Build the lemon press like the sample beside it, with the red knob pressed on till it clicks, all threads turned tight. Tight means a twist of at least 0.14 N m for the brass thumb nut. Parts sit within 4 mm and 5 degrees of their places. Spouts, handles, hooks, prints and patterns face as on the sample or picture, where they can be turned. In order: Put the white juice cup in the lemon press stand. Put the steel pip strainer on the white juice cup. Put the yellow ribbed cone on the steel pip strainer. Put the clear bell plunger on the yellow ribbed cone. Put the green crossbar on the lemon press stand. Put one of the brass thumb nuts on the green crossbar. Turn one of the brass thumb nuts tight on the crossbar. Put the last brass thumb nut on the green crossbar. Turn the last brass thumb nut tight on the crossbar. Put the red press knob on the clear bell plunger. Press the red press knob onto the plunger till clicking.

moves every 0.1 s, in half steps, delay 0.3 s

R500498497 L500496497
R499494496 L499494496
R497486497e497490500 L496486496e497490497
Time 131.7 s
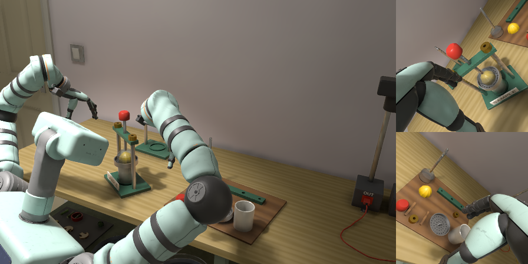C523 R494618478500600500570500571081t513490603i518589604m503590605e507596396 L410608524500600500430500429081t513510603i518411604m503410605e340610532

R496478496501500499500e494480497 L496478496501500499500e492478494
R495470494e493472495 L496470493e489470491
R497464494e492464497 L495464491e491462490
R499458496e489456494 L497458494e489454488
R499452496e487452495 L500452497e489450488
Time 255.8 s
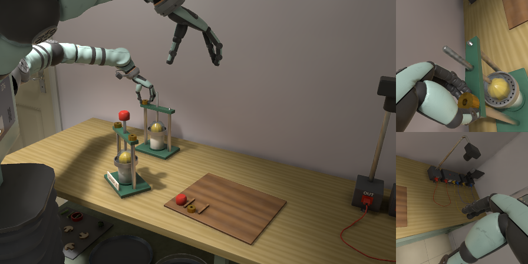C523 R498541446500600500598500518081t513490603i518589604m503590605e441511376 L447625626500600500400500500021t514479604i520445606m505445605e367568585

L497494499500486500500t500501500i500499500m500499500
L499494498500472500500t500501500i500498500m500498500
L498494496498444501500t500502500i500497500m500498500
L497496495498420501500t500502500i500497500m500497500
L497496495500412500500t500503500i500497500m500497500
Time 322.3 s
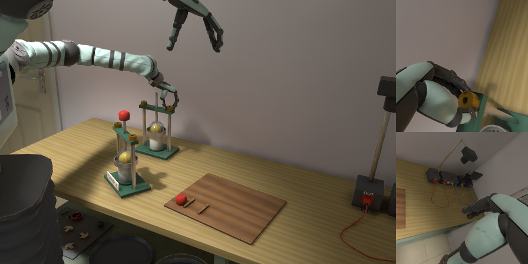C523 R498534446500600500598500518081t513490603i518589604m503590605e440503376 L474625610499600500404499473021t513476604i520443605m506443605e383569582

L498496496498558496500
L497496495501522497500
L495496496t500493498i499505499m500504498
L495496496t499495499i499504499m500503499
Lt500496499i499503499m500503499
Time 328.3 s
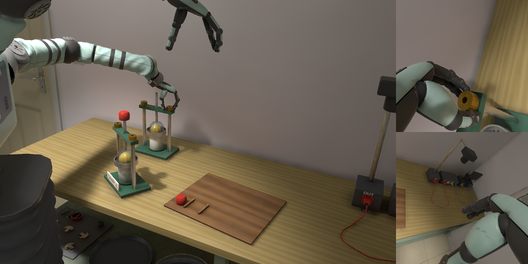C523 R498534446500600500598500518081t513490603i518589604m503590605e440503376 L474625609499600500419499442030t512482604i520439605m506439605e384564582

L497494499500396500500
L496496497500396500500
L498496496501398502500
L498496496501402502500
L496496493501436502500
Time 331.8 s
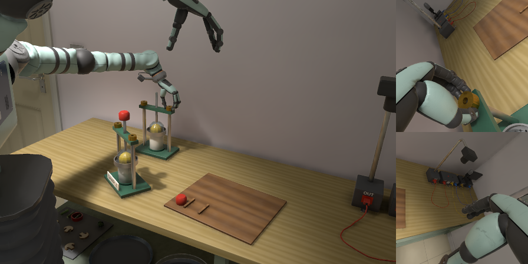C523 R498534446500600500598500518081t513490603i518589604m503590605e440503376 L474625610500600500407500536021t513477604i520443605m505444605e398573575

L498494496500466500500t500502500i500497500m500498500
L498494496501436502500t500502500i500497500m500497500e440472528
L497494495500412500500i500499500
L496496493501404497500t501501500
L498496492499402498500t500501500m500499500
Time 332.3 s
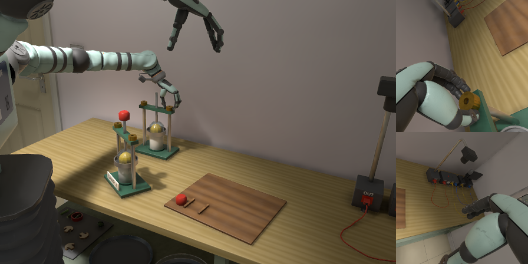C523 R498534447500600500598500518081t513490603i518589604m503590605e440503376 L474625610498600500400498507027t513481604i520440605m505442605e388570580

L500496496499402498500i500499500m500499500
L502494499502398499500
L502494499502396499500t500501500
L500494500500398500500
L497496499501398502500
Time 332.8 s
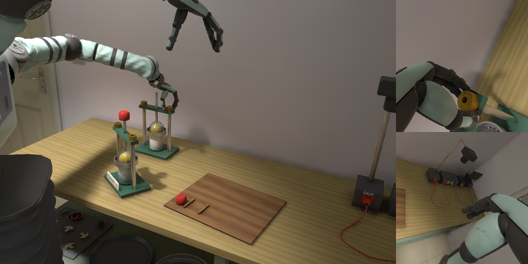C523 R498534446500600500598500518081t513490603i518589604m503590605e440503376 L474625610499600499427499431029t513481604i520440605m505439605e385562582

L496496497501396502500
L498496496501396502500
L499496494501408502500
L496496493501446502500
L496496493499482503500
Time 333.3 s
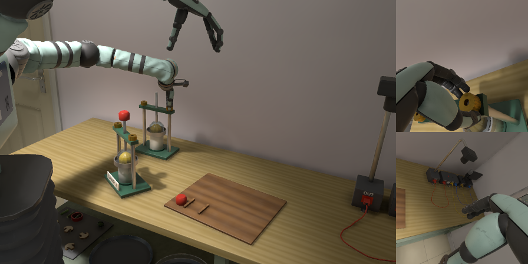C523 R498534446500600500598500518081t513490603i518589604m503590605e440503376 L474625610501600499516499401030t513482604i520439605m505439605e402566574

hold
hold
L492498498502502499500t500497500i500503500m500503500
L491498496502504499500t500495500i500504500m500505500
L495498496500506500500t500498500i500504500
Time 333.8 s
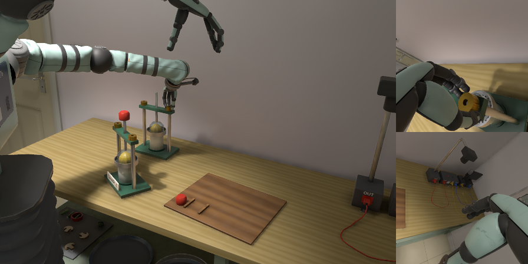C523 R498534446500600500598500518081t513490603i518589604m503590605e440503376 L474624610500600499548500412031t513482604i520439605m505439605e415568564

L496498497500508500500t499500500m500502500
L496498497500516500500t500496499i499500500m500500499
L496498497500530500500t500495499m500500499
L497496499500558500500i500501500m500501500
L497496499500584500500t500495499
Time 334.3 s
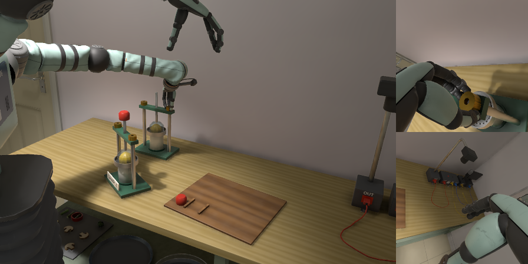C523 R498534446500600500598500518081t513490603i518589604m503590605e440503376 L474625610500600500540500408024t513480604i520443605m505444605e411568567

L496496497499596498500m500502500e425480547
L496496497499598498500t500494499i500502499
L496496497500598500500i500503499m500502499
L498496496500598500500
L498496496498600501500t500496499
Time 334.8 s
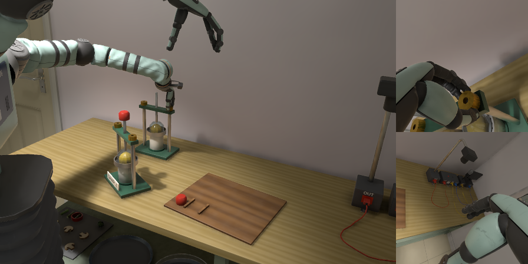C523 R498534446500600500598500518081t513490603i518589604m503590605e440503376 L474625610500600500467500405022t513478604i520442605m505444605e393564579

L498496496497600499500i499504499m500503499
L498496496499596498500
L498496496501588497500t500497500
L497494495501558497500
L497494495499522498500
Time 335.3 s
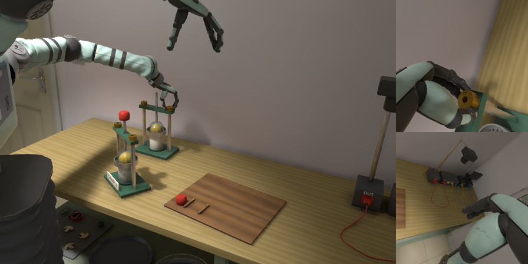C523 R498534447500600500598500518081t513490603i518589604m503590605e440503376 L474625610499600500405499470022t513477604i520442605m505443605e383564582

hold
hold
L497496495500516500500
L497496495500534500500
L496496497500550500500
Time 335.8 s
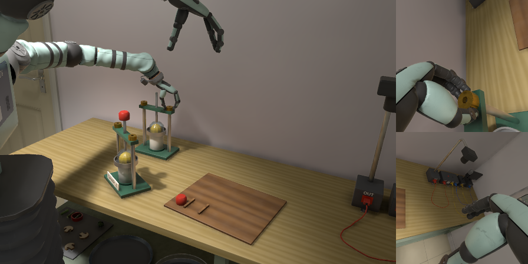C523 R498534446500600500598500518081t513490603i518589604m503590605e440503376 L474625610500600500400500495022t512477604i520442605m505444605e385568581

L496496497500560500500
L496496493500542500500
hold
hold
Lt502496499
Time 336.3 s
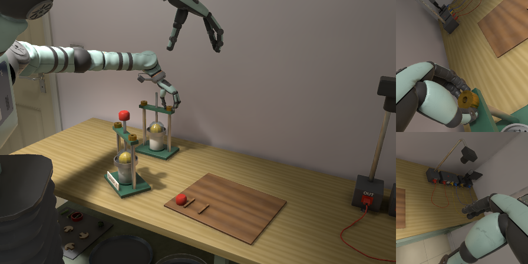C523 R498534446500600500598500518081t513490603i518589604m503590605e440503376 L474625610500600500407500536022t512477604i520443605m505443605e396572576

Lt502497499i500502500m500503499
L495496496500498500500t501499500i500501500m500501500
L495494496500494500500t500501500i500499500m500499500
L495494496500484500500t500502500
L496494497500472500500t500502500i500498500m500498500
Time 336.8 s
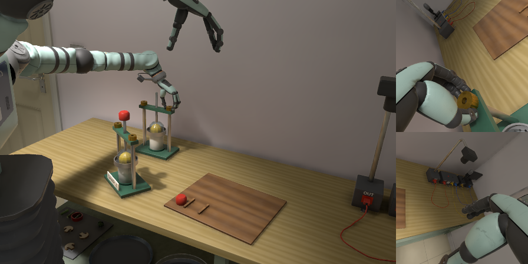C523 R498534446500600500598500518081t513490603i518589604m503590605e440503376 L474625610500600500407500536022t512478604i520443605m505443605e396573576

L496494497501446502500t500503500i500497500m500498500
L496494497503422501500e445458525
L497496495502412499500
L499496494499410498500i500501500
L500496496499410498500i500501500
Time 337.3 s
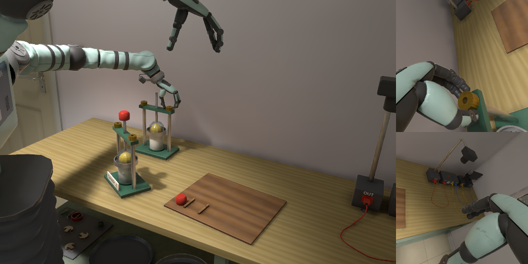C523 R498534446500600500598500518081t513490603i518589604m503590605e440503376 L474625610499600501400499496028t512481604i520439605m505440605e385568581

L501496497499410498500
L499494498501408497500
L497494499502414499500
L497494499502446499500
Lt500501500
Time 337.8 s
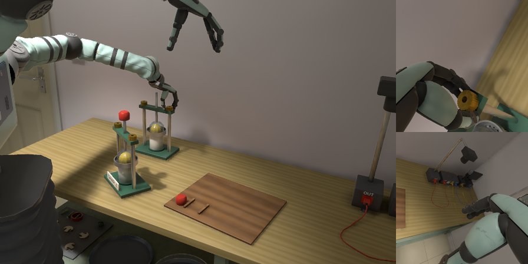C523 R498534446500600500598500518081t513490603i518589604m503590605e440503376 L474625609500600499437499422029t512481604i520439605m505440605e387561581

Lt501501500
Lm501499500
L499496498t501497500i500502500m501503500
L502496499t500495500i500504500m500505500
L504496498501502502500i500504500m500505500
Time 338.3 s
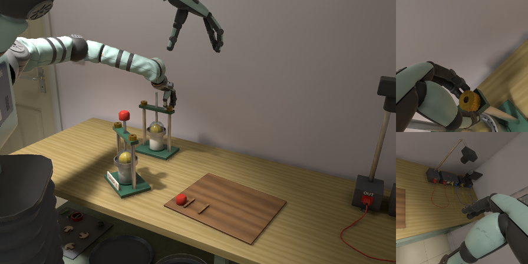C523 R498534446500600500598500518081t513490603i518589604m503590605e440503376 L473625610500600500457500410030t512482604i520440605m505439605e391562580

L502496499501506502500t500498500i500502500m500501500
L499496498500508500500t501497499m500501499
L497496499500516500500t501494499i499501500m500502499
L497498499500528500500t501493499i499502500m500503499
L498498496500550500500t500494499
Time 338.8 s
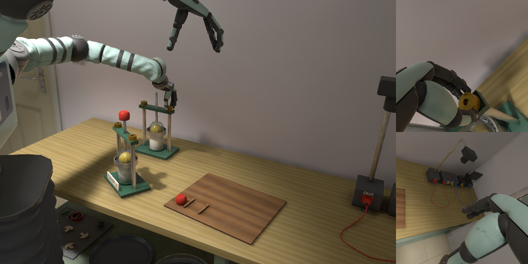C523 R498534446500600500598500518081t513490603i518589604m503590605e440503376 L474625610499600500454500411024t512479605i520443605m505443606e391562580

L498496496499572498500
L499496498497580499500
L499496498500580500500i500502499m500503499
L499498498500580500500
L498496496499576498500
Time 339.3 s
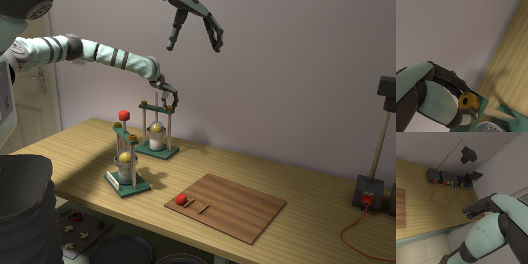C523 R498534446500600500598500518081t513490603i518589604m503590605e440503376 L474625610499600500416499446022t513478604i520443605m505444605e385562582

L498496496501548497500
hold
L498496496500504500500
hold
Lt498496499i500501500m500501500
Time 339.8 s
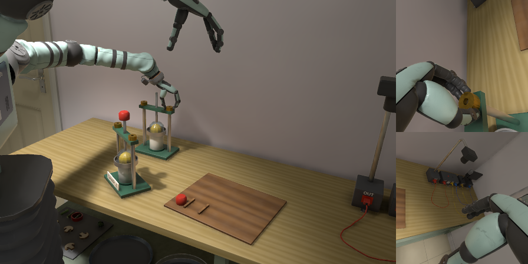C523 R498534446500600500598500518081t513490603i518589604m503590605e440503376 L474625610500600500400500495022t514479604i520444605m505444605e385567581

hold
hold
L499496498
hold
hold
